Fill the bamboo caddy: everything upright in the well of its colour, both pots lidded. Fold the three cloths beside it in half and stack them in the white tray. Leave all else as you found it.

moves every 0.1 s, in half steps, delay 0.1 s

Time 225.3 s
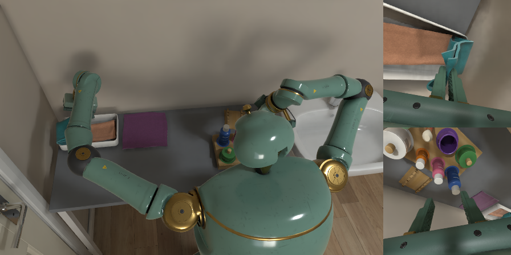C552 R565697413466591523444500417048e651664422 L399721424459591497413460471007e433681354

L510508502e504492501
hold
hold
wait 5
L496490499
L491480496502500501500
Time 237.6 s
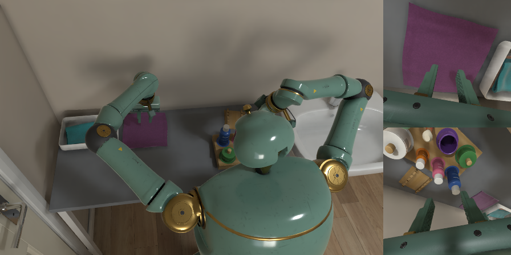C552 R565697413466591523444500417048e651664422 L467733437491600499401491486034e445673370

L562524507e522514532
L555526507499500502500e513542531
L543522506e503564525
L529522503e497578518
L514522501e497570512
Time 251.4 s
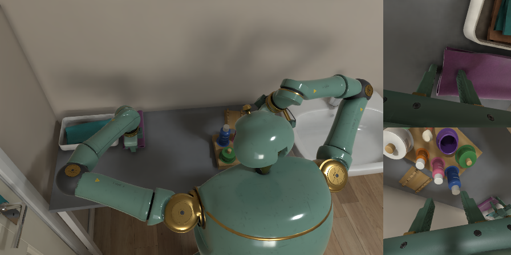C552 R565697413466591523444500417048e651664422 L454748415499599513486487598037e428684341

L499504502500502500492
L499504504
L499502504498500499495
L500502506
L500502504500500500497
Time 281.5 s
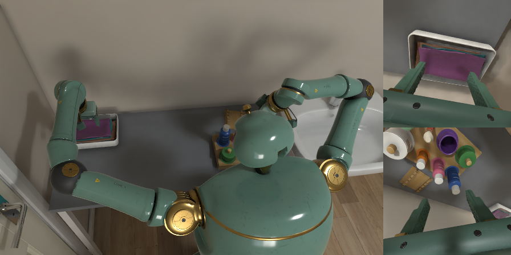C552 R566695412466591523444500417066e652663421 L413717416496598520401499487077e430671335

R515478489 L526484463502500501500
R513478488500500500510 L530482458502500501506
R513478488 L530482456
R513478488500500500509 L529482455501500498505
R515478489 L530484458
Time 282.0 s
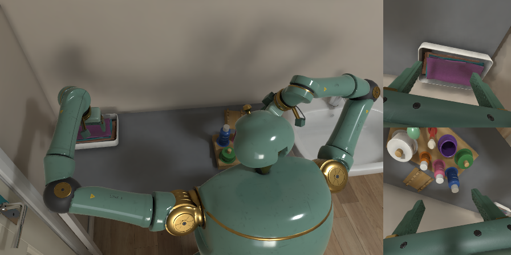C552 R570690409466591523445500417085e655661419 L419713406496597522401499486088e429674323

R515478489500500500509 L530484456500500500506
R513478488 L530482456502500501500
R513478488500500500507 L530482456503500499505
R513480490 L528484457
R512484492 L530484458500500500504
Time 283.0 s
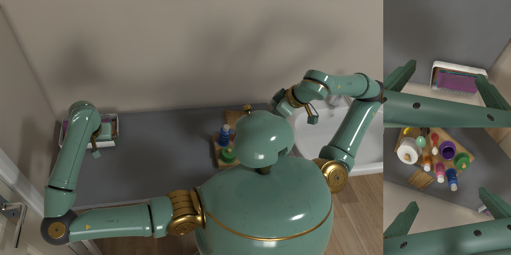C552 R575682405466591523445500417110e658658415 L433705385495597525401499486108e427687309

hold
hold
hold
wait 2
R498500499
hold
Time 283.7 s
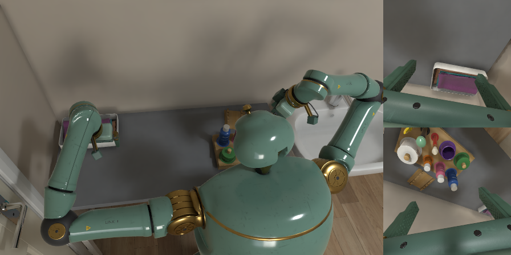C552 R575682405466591523445500417110e658658415 L434704384495597524401499486108e427688309

hold
hold
hold
hold
hold
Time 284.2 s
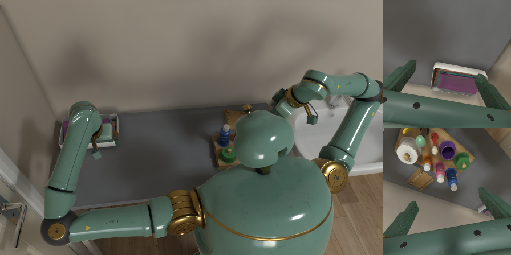C552 R575682405466591523445500417110e658658415 L434704384495597524401499486108e427688309

hold
hold
hold
hold
hold
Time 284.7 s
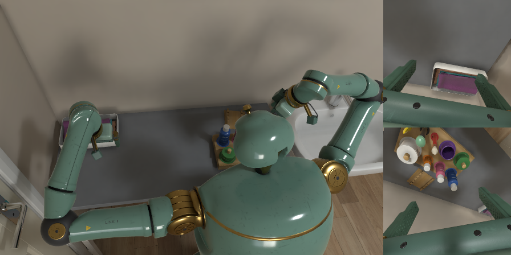C552 R575682405466591523445500417110e658658415 L434704384495597524401499486108e427688309

done
